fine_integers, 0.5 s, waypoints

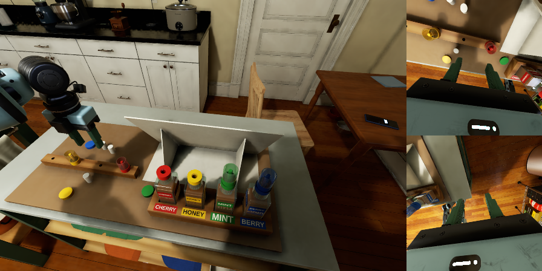R 360 -442 322, 0 0 -100, -17 -98 0, 49. L 518 334 197, -2 -1 -100, -18 -98 1, 54. Base. Head -1 45. Camera 164 -1 575, 71 -1 -71, -2 -100 0
36014,-44239,32176,31285,-2744,-6,4865,51836,33410,19653,31210,-2879,-330,5415,0,0,0,-165,7860

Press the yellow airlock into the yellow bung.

36002,-44227,32126,31280,-2743,-27,4865,56194,46460,14344,31246,-3028,-286,5415,-2,-2,1,-162,7859
